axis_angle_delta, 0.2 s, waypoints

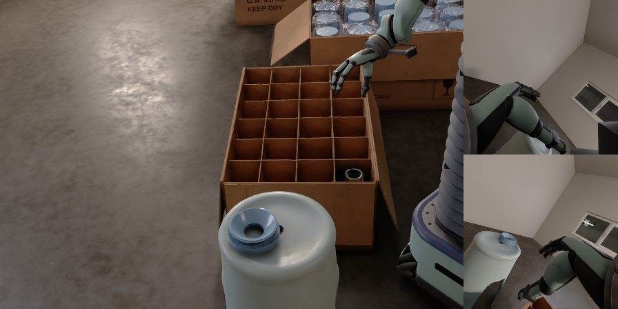R 229 -368 575, 53 14 -84, 83 -27 48, 73, tips 13 -3 104, 18 82 105, 3 82 105. L 244 113 722, 28 -96 7, -96 -28 -5, 81, tips 13 10 103, 18 -89 104, 3 -89 105. Camera 1131 423 1316, -44 -66 -61, -78 62 -11

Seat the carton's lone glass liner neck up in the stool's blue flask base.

right position: -1.0 0.3 -1.8; rotation: -0.83 0.55 0.10 9.6; gripper: 7.0; thumb: 0.0 0.1 0.0; index: 0.0 -0.1 0.0; middle: 0.0 -0.1 0.0
left position: 0.0 0.0 0.0
